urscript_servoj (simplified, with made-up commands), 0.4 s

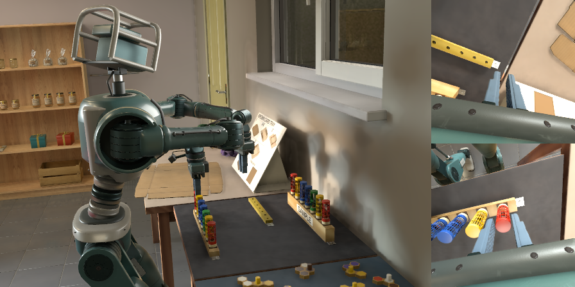R joints 86 -15 -103 92 -94 78 -73, 268 158 95, -1 1 -100, -2 100 1, 30. L joints 83 56 -90 98 85 -84 53, 470 291 127, 0 0 -100, -18 98 0, 12. Torso joints 416. Base. Camera 92 -1508 670, 15 96 -23, 99 -16 -5
right: servoj([1.4932, -0.2663, -1.7927, 1.6071, -1.6482, 1.3651, -1.2688])
right: rq_move(185)
left: servoj([1.4420, 0.9831, -1.5758, 1.7146, 1.4865, -1.4742, 0.9204])
left: rq_move(227)
set_torso([0.416])
set_base([0.000, 0.000, 0.0000])

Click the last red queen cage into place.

right: servoj([1.5265, -0.2595, -1.7526, 1.6236, -1.6171, 1.3953, -1.2671])
set_base([0.000, 0.000, 0.0003])
